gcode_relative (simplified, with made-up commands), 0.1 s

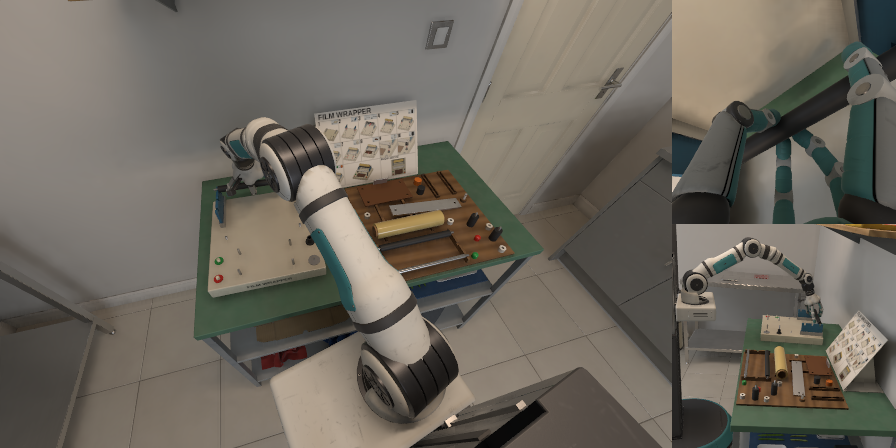R 821 74 132, 40 -9 -91, 89 -22 41, 20, tips 0 -20 146, 89 -29 145, 10 14 146, -11 14 146, -89 -29 145. Base. Camera 12 153 818, 57 -29 -77, -45 -89 0

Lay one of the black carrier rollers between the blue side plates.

G91 G1 X0.7 Y-0.5 Z-2.2 A0.0 B0.0 C0.0 S5.8
